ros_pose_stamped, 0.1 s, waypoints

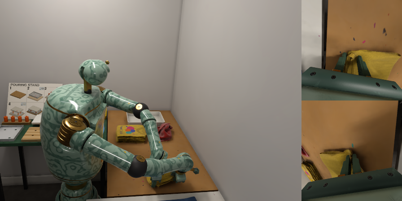R 569 -33 21, -10 50 -86, 17 -84 -51, 7. L 446 -79 19, -7 26 -96, -16 95 27, 33. Base. Camera 399 -1152 878, 0 94 -34, 100 2 7
right_pose: {position: {x: 0.5694, y: -0.0327, z: 0.0206}, orientation: {x: -0.959, y: -0.095, z: 0.026, w: 0.265}}
right_gripper: {position: 0.0069}
left_pose: {position: {x: 0.4459, y: -0.0787, z: 0.0188}, orientation: {x: 0.083, y: -0.987, z: -0.133, w: 0.026}}
left_gripper: {position: 0.0329}
base: {forward: 0.0000, left: 0.0000, turn_left: 0.000}

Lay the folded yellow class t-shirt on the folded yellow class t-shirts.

right_pose: {position: {x: 0.5698, y: -0.0327, z: 0.0206}, orientation: {x: -0.959, y: -0.095, z: 0.026, w: 0.267}}
right_gripper: {position: 0.0058}
left_pose: {position: {x: 0.4437, y: -0.0707, z: 0.0168}, orientation: {x: 0.083, y: -0.983, z: -0.160, w: 0.030}}
left_gripper: {position: 0.0244}
base: {forward: 0.0000, left: 0.0002, turn_left: 0.001}
